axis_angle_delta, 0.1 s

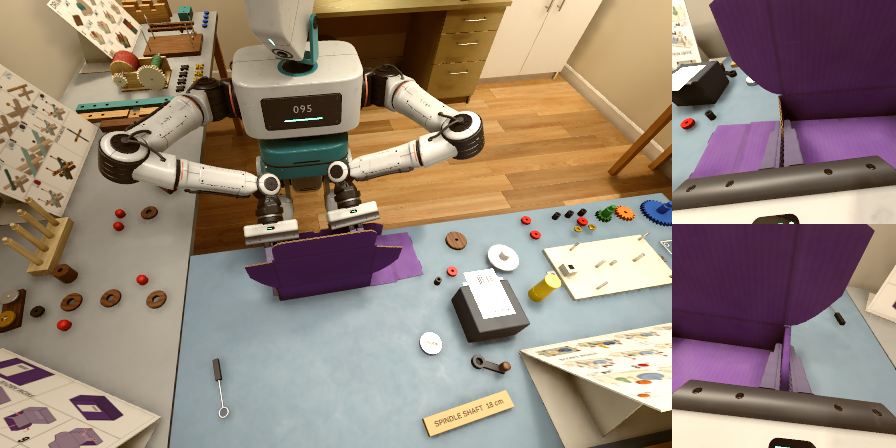R 520 -108 26, 84 2 -54, 3 -100 0, 10. L 496 112 26, 83 12 -55, 14 -99 0, 3. Base. Camera 879 -29 771, -58 10 -81, 15 99 1

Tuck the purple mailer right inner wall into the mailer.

right position: 0.2 -0.1 -2.2; rotation: -0.01 -1.00 0.02 2.7; gripper: 2.5
left position: 0.2 -0.1 -0.2; rotation: 0.21 -0.80 -0.56 0.5; gripper: 0.4
base: 0.0 0.0 0.0
